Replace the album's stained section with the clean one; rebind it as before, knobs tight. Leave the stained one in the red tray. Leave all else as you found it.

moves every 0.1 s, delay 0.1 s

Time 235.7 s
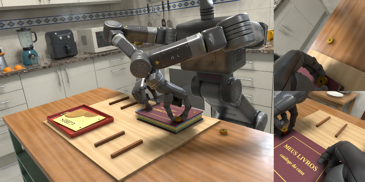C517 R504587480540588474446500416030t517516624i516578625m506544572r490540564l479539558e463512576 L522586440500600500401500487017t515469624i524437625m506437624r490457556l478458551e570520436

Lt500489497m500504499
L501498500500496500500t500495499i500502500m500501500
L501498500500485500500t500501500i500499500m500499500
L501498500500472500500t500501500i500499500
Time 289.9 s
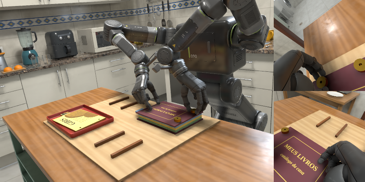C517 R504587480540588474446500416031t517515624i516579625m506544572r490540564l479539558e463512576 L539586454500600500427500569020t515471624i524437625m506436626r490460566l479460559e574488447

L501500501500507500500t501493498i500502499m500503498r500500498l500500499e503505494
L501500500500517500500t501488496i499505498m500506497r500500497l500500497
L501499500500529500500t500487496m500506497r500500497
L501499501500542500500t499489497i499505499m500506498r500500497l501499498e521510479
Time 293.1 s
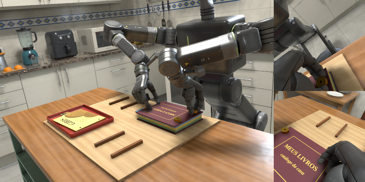C517 R504587480540588474446500416031t517515624i516579625m506544572r490540564l479539558e463513576 L540586454499600500415499447016t516469624i523439625m506437625r490458556l478458551e587522427

L500499502500552499500t497487496m500506498r500499500e477480513
L500498502500546499500e483479512
L500498502500535499500e490481509
L500499502500519500500
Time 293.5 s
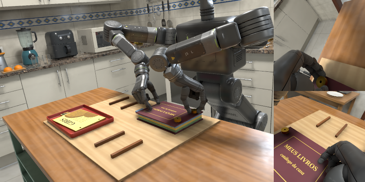C517 R504587480540588474446500416031t517515624i516579625m506544572r490540564l479539558e463513576 L539586454499600500400499509016t516469624i523439625m506437625r490457556l478458551e581516430

hold
hold
L501499501500498500500t498489497
L501498501500495500500t499495499i500502500m500503499
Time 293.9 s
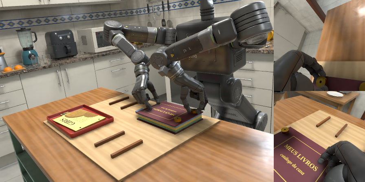C517 R504587480540588474446500416031t517515624i516579625m506544572r490540564l479539558e463513576 L539586454499600500403499526016t515469624i523439625m506437625r490457556l478458551e579513432

L501498502500484500500t501500500i500499500m500499500
L500498502500472500500t500501500
L500498501500460500500t500501500i500498500m500499500e509503495
L500497501500450500500t500502500i500498500m500498500
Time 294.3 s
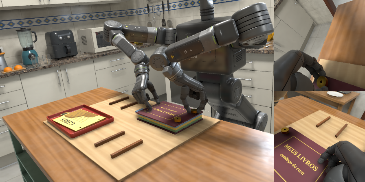C517 R504587480540588474446500416031t517515624i516579625m506544572r490540564l479539558e463513576 L539586454500600500400500496020t515471624i524436625m506435626r490457556l478458551e581515430

L500497500500446500500t500504500i499497500m500496500e524504489
L501499500500445500500t500504500i500495500m500495500r500502503l501502504
L501499500500445500500m500497500r500501503l500501503e535502488
L501499500500445500500r500502507l501502506
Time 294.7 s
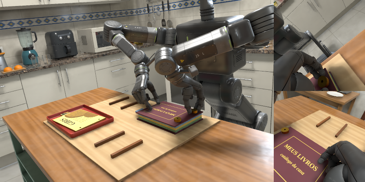C517 R504587480540588474446500416031t517515624i516579625m506544572r490540564l479539558e463513576 L539585454500600499433500426028t515475624i524432625m506431626r490458558l478459553e593516425

L501499500500445501500t500501500r500500504l500501503e545500490
L501500501500445501500r500500504l500500503
L501499501500445500500r500500502l500500502e549497495
L501499501500446500500r500500502
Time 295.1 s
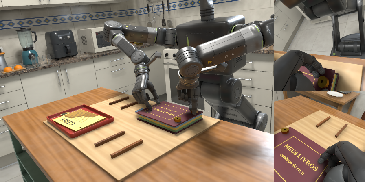C517 R504587480540588474446500416031t517515624i516579625m506544572r490540564l479539558e463513576 L539586454500600499507499400030t515476624i524430625m506430626r490459563l478460557e613516422

L501499501500448501500l501500502
L501500501500450501500r500501501
L500499501500457500500r500501501l501500501
L500498501500466500500
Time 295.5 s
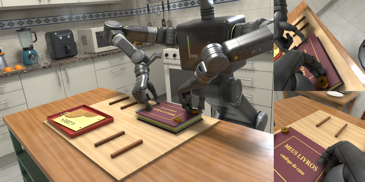C517 R504587480540588474446500416031t517515624i516579625m506544572r490540564l479539558e463513576 L540586454500600500574500433031t515476624i524430625m506430626r490459565l479460559e628513424

L500499501500470500500r500500501
L500499501500471500500e505487505
L500499502500471500500e505497502
L500499502500471500500e504510499
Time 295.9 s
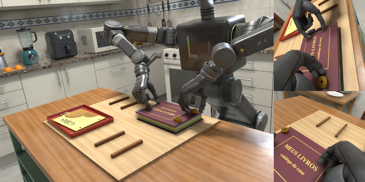C517 R504587480540588474446500416031t517515624i516579625m506544572r490540564l479539558e463513576 L540585454501600500594499466031t515476624i524430625m506430626r490459566l479461559e631509426

L500500500500471500500e504519496
L500499499500468500500e499522495
L499499500499461500500
L499499500499454500500
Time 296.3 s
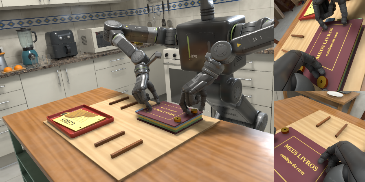C517 R504587480540588474446500416031t517515624i516579625m506544572r490540564l479539558e463513576 L540586454501600501599499516031t515476624i524430625m506430626r490459566l479461559e631516424

L498498501499450501500e457516493
L499499501500447500500
L500500501500445500500e435500501
L499499500499445499500e434491507
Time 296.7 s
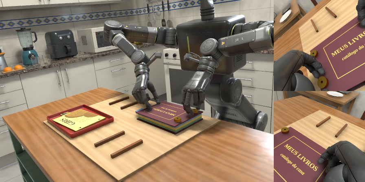C517 R504587480540588474446500416031t517515624i516579625m506544572r490540564l479539558e463513576 L540585454500600501569499572031t515476624i524430625m506430626r490459566l479461559e616520422

L500499501499445499500e437485514
L500500502500445499500e443470521
L501500501500445498500e453465525
L501498500499445499500e462468525
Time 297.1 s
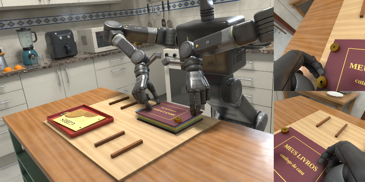C517 R504587480540588474446500416031t517515624i516579626m506544572r490540564l479539558e463512576 L539586454499600501486499599031t515476624i524430625m506430626r490459566l479461559e586509429

L501501500500457499500e475476520
L500500501500473499500e482467523
L501500501500480499500e478447541
L501498500500483500500e480448545
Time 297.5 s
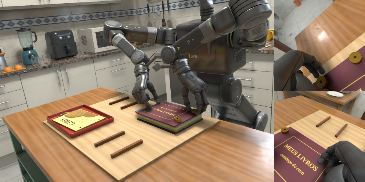C517 R504587480540588474446500416031t517515624i516578625m506544572r490540564l479539558e463512576 L539586454500600500436500577031t515476624i524430625m506430626r490459566l479461559e576494442

L500497499500489501500e490473526
hold
hold
hold
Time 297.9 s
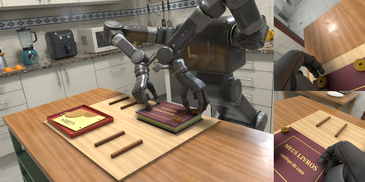C517 R504587480540588474446500416031t517515624i516579626m506544572r490540564l479539558e463512576 L539586454500600500426500567031t515476624i524430625m506430626r490459566l479461559e573487448

hold
Li500501500m500501500
L501499501500501500500t500494500i500505500m500506500
Lt500491500e501503497
L501499500500501500500t500496500i500505500m500506500
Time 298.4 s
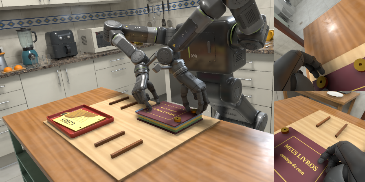C517 R504587480540588474446500416031t517515624i516579625m506544572r490540564l479539558e463512576 L539586454500600500427500568025t515473624i524433625m506434626r490459566l479461559e574487448

L501499500500502500500t500496500i500505500m500505500
L501499500500503500500t501498499i500501499m500502499e501504497
L500500500500506500500t501492498i499503499m500503498r500500498l500500499e503504495
L501500500500516500500t501487496i499505498m500506497r500500497l500500497
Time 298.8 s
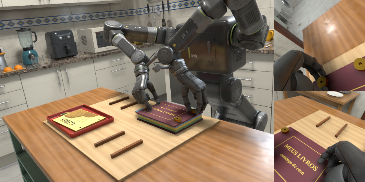C517 R504587480540588474446500416031t517515624i516579625m506544572r490540564l479539558e463513576 L539586454500600500429500571019t515470624i524436625m506437626r490459566l479461559e574489446

L501499500500528500500t501486496e509498495
L501499500500540500500i499505499m500507498r500500497l501500497e520510480
L501500500500550500500t500491497i499503499m500504498r500500497e532527464
L501500500500553501500t500490497i499504499m500505498l501499498e541531462
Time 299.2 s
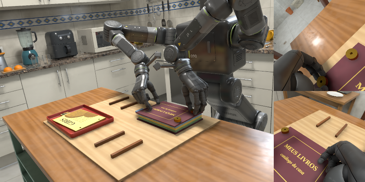C517 R504587480540588474446499416031t518515624i516579626m506544572r490540564l479539558e463513576 L539586454501600501461500592017t515469624i524437625m507437625r490460563l479461556e579490442

L500499499500554501500t500489497i499505499m499506498r500500497l500500498
L500499500500555501500t500487497l500500498e555519475
L500499501500554500500t500486496m500506498r500499497l500500498e564530474
L500500500500554500500l500499498
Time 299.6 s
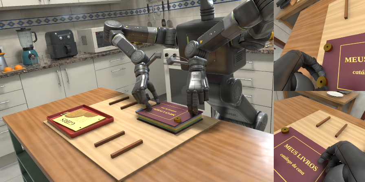C517 R504587480540588474446499416031t517515624i516579626m506544572r490540564l479539558e463513576 L539586454501600501547499588017t515469624i523437625m506437625r490460559l479460553e606504426

L500500499500554501500t500489497m500505498r500499498
L500499500500550501500t500491497i500503499r500499498l500499499e554508500
L500500500500545500500t500489497i500504499m500505498l500499499
L500500500500540500500t500487496i499505498m500506497r499499499
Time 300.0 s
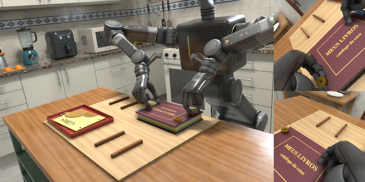C517 R504587480539588474446500416031t517515624i516579625m506544572r490540564l479539558e463512576 L540586454500600500592499540017t515469624i524437625m506437625r490459557l478459552e624508425

L500500500501534500500r499499499
L500499500500530500500
L499499500500528500500t499492498i499503499m500504499e503503499
L499499500500529500500r500499500e503519495
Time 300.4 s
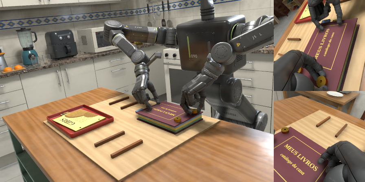C517 R504587480540588474446500416031t517515624i516579625m506544572r490540564l479539558e463512576 L540586454501600500599499484017t515469624i524437625m506437625r490457556l478458551e631507426

L499499500500531500500t499491497e503529492
L500499501500533500500t499489497i500504499m501505498e497532492
L500499501500535501500t499487496i499505499
L500499501500543500500m500506498
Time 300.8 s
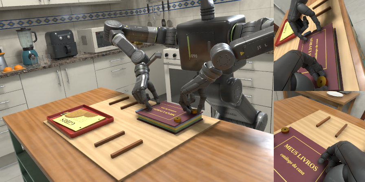C517 R504587480539588474446500416031t517515624i516579625m506544572r490540564l479539558e463512576 L540586454501600500582499443017t515469624i524437625m506437625r490457556l478458551e630519423

L499499501500551500500t499489497i499504499m500505498e464518494
L499499502500555500500t499488497i499505499m500507498
L500499502500556500500t499487496i499506498e453508498
L500499502500556500500
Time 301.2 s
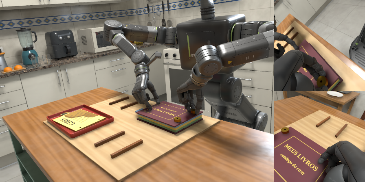C517 R504587480539588474446500416031t517515624i515579625m506544572r490540564l479539558e463512576 L540586454500600500523500403017t515469624i524437625m506437625r490457556l478458551e613524421

L500499501500556500500i499505498e450500505
L500499501500555500500e453493509
L500499502499556499500e453491512
L500499502498556499500
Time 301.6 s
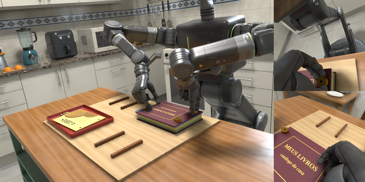C517 R504587480540588474446500416031t517514624i516578625m506544572r490540564l479539558e463512576 L539586454499600501454500411017t514469624i524437625m506437626r490457556l478458551e599524423

L500499501499556500500e467493512
L501499501499555500500e472485513
L501499501499553500500e477480513
L501499501498546500500e483483511
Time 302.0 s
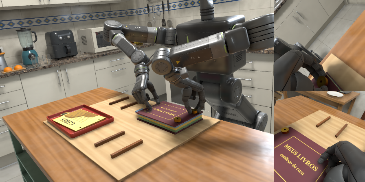C517 R504587480540588474446500416031t517515624i516579625m506544572r490540564l479539558e463512576 L539586454499600501402499482017t515469624i524437625m506437626r490457556l478458551e582518429

L501499500498537500500e488481510
L501499500499522500500
hold
Lt499489497i499504499m500506497
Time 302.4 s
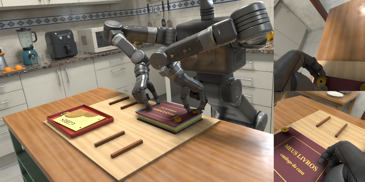C517 R504587480540588474446500416031t517515624i516579626m506544572r490540564l479539558e463512576 L539586454500600501403500525017t515469624i524437625m506437626r490457556l478458551e579513431

Lt499488496i499505499
Lt499489497i499504499
Lt499492498i500503499m500504498
Lt499496499i500501499m500502499
L501499500500498500500t500499500i500499500m500500501
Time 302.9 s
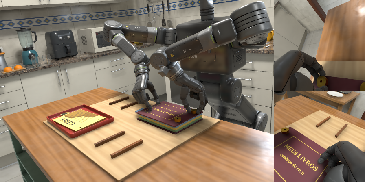C517 R504587480540588474446500416031t517515624i516579626m506544572r490540564l479539558e463512576 L539586454500600500403500525017t515469624i524437625m507437625r490457556l478458551e579513432

L501498500500489500500t500501500m500499500
L501498500500477500500t500501500i500498500m500499500e501502499
L500498500500465500500t500502499i500498500m500498499
L500498500499453500500t500503500i500497500m500496500e513504493
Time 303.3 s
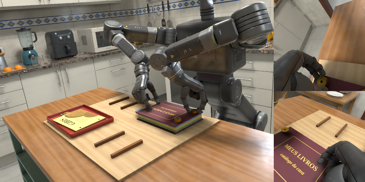C517 R504587480540588474446500416031t517515624i516579626m506544572r490540564l479539558e463512576 L539586454500600500400500503021t514471624i524435625m507436625r490457556l478458551e581514431

L501498501500446500500t501505500i500496500m500495500r500500503l500500502
L501498500500445500500r500502506l500501504e527505488
L501499500500445500500r500501504l501502506e533502488
L501499500500445500500r500502505l501501503
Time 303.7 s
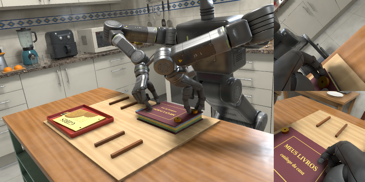C517 R504587480540588474446500416031t517515624i516579626m506544572r490540564l479539558e463512576 L539586454500600500420500439029t515476624i524431625m507431625r490458559l478459553e588516427

L501499501500445501500r500501504l500500502e545500489
L501500501500446501500i500499500r500502503l500500502
L501499501500446500500r500500502e548497494
L501499500500445500500r500500502
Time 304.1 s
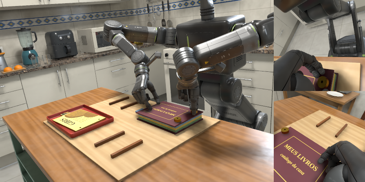C517 R504587480540588474446500416031t517515624i516579625m506544572r490540564l479539558e463512576 L539586454500600500499500400031t515476624i524430625m507430625r490460565l478460558e610516423

L501499500500446501500l501500501e549503500
L500499501500449501500
L500498502500454500500l500501501
L500498502500462500500l500501501e518482507
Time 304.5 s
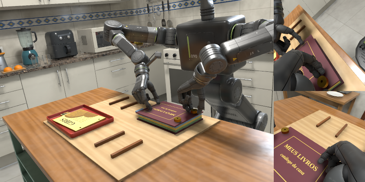C517 R504587480540588474446500416031t517515624i516579625m506544572r490540564l479539558e463512576 L539586454500600500569500428031t515476624i524430625m507430625r490460566l479460559e628515424

L500499501500468500500
L500499501500471500500e506482506
L500499501500471500500e506493503
L500499501500471500500e505505500
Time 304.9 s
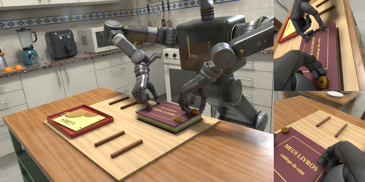C517 R504587480540588474446500416031t517515624i516579625m506544572r490540564l479539558e463512576 L540586454501600500594500467031t515476624i524430625m507430625r490460566l478461560e631508426

L500499501500471500500e504515497
L500499500499470500500e501521495
L499500500499465500500e494525492
L499499500500457500500
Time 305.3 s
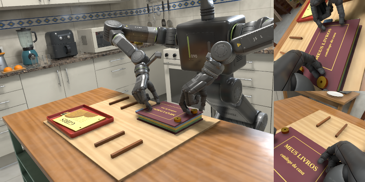C517 R504587480540588474446500416031t517515624i516579625m506544572r490540564l479539558e463512576 L540586454501600500600499510031t515476624i524430625m507430625r490460566l478461560e632516424

L499499500500450500500e464516492
L499498500499447500500
L499499501499446500500e435499500
L499499501499444500500e430488507
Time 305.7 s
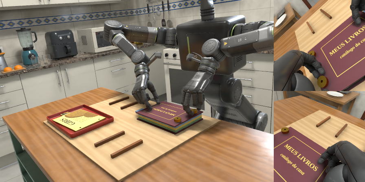C517 R504587480540588474446500416031t517515624i516579625m506544572r490540564l479539558e463512576 L540586454501600501575499566031t515476624i524430625m507430625r490460566l478461560e619520422

L500500501500444500500e435491512
L500499501500444499500e442483517
Re499502499 L500500501500445498500e449470523
L500499500499444499500e459465524
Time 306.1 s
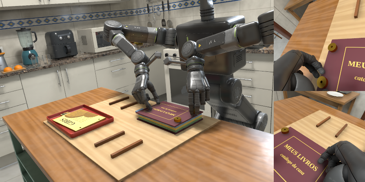C517 R504587480540588474446500416031t517515624i516579625m506544572r490540564l479539558e463512576 L539586454499600501504499600031t515476624i524430625m507430625r490460566l478461560e593516425

L501500500499452499500e471476520
L501499501500466499500e479472521
L501501502501477499500e478447538
L501499500500481500500e477440549
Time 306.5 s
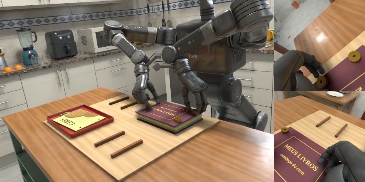C517 R504587480540588474446500416031t517515624i516579625m506544572r490540564l479539558e463512576 L539586455500600501438500578031t515476624i524430625m507430625r490460566l478461560e577497439

L500497498499487501500e486462535
L500498499500495500500
hold
hold
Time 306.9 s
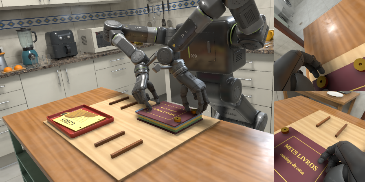C517 R504587480540588474446499416031t517515624i516579626m506544572r490540564l479539558e463512576 L539586454500600500426500568031t515476624i524430625m507430625r490460566l478461560e573487448

hold
hold
Lt500496500i500503500m500505500
L501499500500501500500t500491500i500509500
Lt500491500i500509500m500505500e503502496
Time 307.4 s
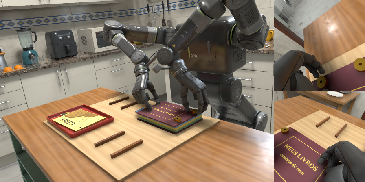C517 R504587480540588474446500416031t517515624i516579625m506544572r490540564l479539558e463512576 L539586454500600500427500568030t515476624i524431625m507431625r490460566l478461560e573487448

L501499500500502501500t500496500i499504500m500505500
L501499500500503500500t500499500i499500500m500501500
L501499501500505500500t501493498i499502499m500503499r500500498l500500499
L501500501500515500500t501487496i499505498m499504497r500500497l501500497
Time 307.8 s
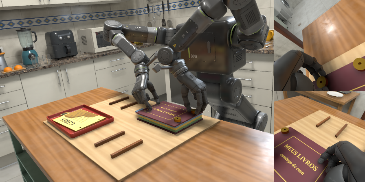C517 R504587480540588474446500416031t517515624i516579625m506544572r490540564l479539558e463512576 L539586454500600500429500571020t515471625i524436625m507436626r490460566l478461560e574488447

L501500500500528500500t501490497i500504499m500504498e509498495
L501499500500541500500i499506499m500504499r500500497l501499497e520510479
L501499500500550500500t499491498r500500497l501499497e533527462
L501500500501554501500t499490497e544537457
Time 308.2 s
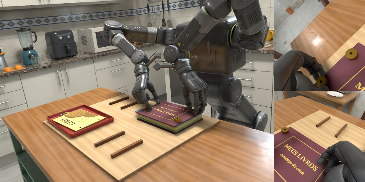C517 R504587480540588474446499416031t517515624i516579626m506544572r490540564l479539558e463512576 L539586454501600500469500595018t516469624i524437625m506437625r490460562l479461556e582492439

L501500499500554501500t499489497i499507498m500505498r500500497l500500498e550530464
L501499500500555501500t500487496i499507498m500506498l500500498
L500499500500555500500t500486496r500499497l500500498e564520478
L500500500500555500500l500499498
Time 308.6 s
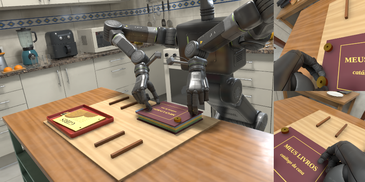C517 R504587480540588474446500416031t517515624i516579625m506544572r490540564l479539558e463512576 L539586454501600501547499588017t516470624i524437625m506438625r490460559l479460553e605503427

L500500500500554501500t499486496r500499498
L500499500500550501500r500499498e554508499
L500500500501546500500
L500500500501539500500r499499499l500499499
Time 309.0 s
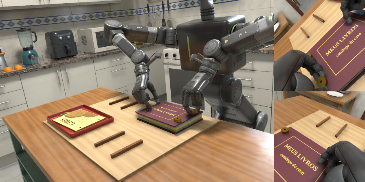C517 R504587480539588474446500416031t517515624i515579625m506544572r490540564l479539558e463512576 L540586454501600500592499539017t516470624i524437625m506438625r490459557l478459552e624507425

L500500500501533500500e510489505
L500499500501528500500
L499499500500527500500t499488497m500505498r500499499e501501500
L499500500500527501500t499491498i500505499m500503499e506521494
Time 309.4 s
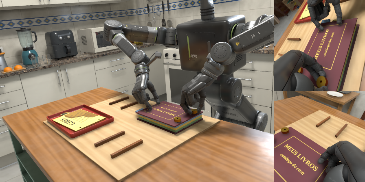C517 R504587480540588474446500416031t517515624i516579625m506544572r490540564l479539558e463512576 L540586454501600500599499485017t515470624i524437625m506438625r490458556l478458551e630505427

L500500500500529501500t499490497e505531492
L500499500500531500500t500487496m500503498e499531492
L500499500500533500500t500486496i499506498m500505498e493531492
L499499500500540500500e483528493
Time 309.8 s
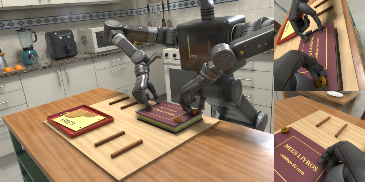C517 R504587480539588474446500416031t517515624i515579625m506544572r490540564l479539558e463512576 L540586454501600500584499445017t515470624i524438626m506437625r490457556l478458551e630517424

L499499501500549500500
L499499501500554500500i498507498
L499499501500556500500e451504498
L500499501500556500500
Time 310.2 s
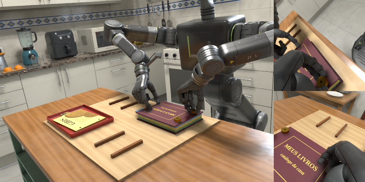C517 R504587480539588474446500416031t517515624i515579625m506544572r490540564l479539558e463512576 L540586454500600500528500404017t516469624i524438625m506438625r490457555l478458551e615523421

L500499501500556500500e448499505
L500499501499556500500
L500499501499556500500e452493511
L500499501499556499500t497487496
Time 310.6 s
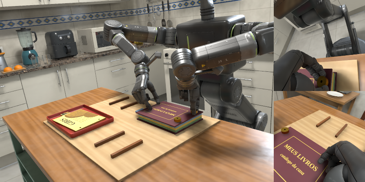C517 R504587480540588474446500416031t517514624i516578625m506544572r490540564l479539558e463512576 L539586454499600501459500409016t517469624i524437626m506438625r490457555l478458551e600523423

L501499501498555499500e463492513
L501499500498555500500
L501499500499555500500t495487496m500503499e476482513
L501499500500549499500
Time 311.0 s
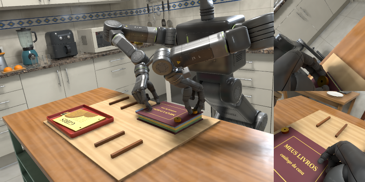C517 R504587480540588474446500416031t517515624i516579625m506544572r490540564l479539558e463512576 L539586454499600500406499466016t518469624i524437626m506438625r490457555l478458551e585521428

L500499501500540499500e489486508
L500499502500525500500t491488496m500505498
L501499502499511500500
L501499500
